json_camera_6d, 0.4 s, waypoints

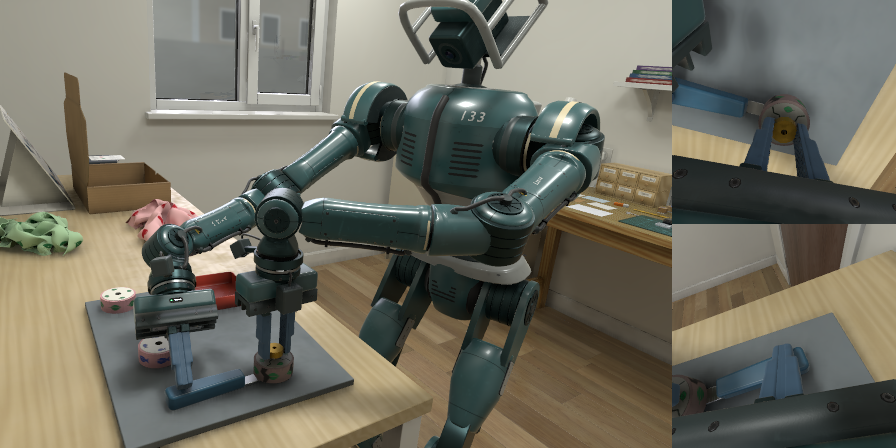R -207 210 678, 27 83 -49, -91 6 -41, 0. L -92 184 747, -8 95 30, 81 -11 57, 24. Base. Camera 1272, 8 -95 -31
{"right": {"position": [-0.207, 0.210, 0.678], "rotation": [0.311, -0.560, -0.768, -0.910, 0.056, -0.410], "gripper": 0.000}, "left": {"position": [-0.092, 0.184, 0.747], "rotation": [-0.575, -0.288, 0.766, 0.814, -0.114, 0.569], "gripper": 0.024}, "base": [0.000, 0.000, 0.000]}

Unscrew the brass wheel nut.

{"right": {"position": [-0.208, 0.218, 0.683], "rotation": [0.310, -0.544, -0.780, -0.912, 0.061, -0.405], "gripper": 0.000}, "left": {"position": [-0.093, 0.185, 0.747], "rotation": [-0.995, -0.099, 0.031, 0.059, -0.299, 0.952], "gripper": 0.000}, "base": [0.000, 0.000, 0.000]}
